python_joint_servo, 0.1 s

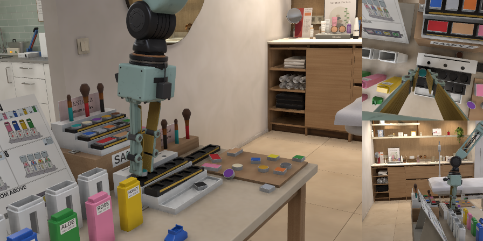R joints -1 33 108 10 35 -7, 782 48 96, 9 10 -99, 1 -99 -10, 28. Torso joints 36. Camera 92 798 455, 58 -77 -25, -81 -59 -5
arm.servo_j([-0.019, 0.572, 1.883, 0.175, 0.603, -0.130])
arm.gripper.move(0.028)
torso.move(0.036)

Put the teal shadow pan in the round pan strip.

arm.servo_j([-0.016, 0.572, 1.884, 0.182, 0.602, -0.138])
arm.gripper.move(0.018)
